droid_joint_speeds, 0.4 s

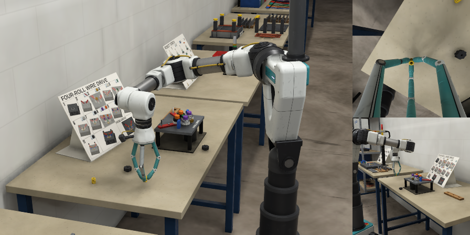R joints 75 39 -85 99 -104 87 -18, 492 -98 50, 0 0 -100, -22 -98 0, 10, tips 0 -11 199, 10 6 199, -10 6 199. Torso joints 368. Base. Camera 545 1627 927, -9 -93 -35, -99 10 -1

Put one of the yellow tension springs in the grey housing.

[0.00, 0.58, 0.10, 0.32, 0.10, 0.04, 0.23, 1.00, 0.000, 0.000, 0.000, 0.000, 0.000, 0.000, 0.000, 0.000, 0.000, 0.000, 0.000, 0.000, 0.000]
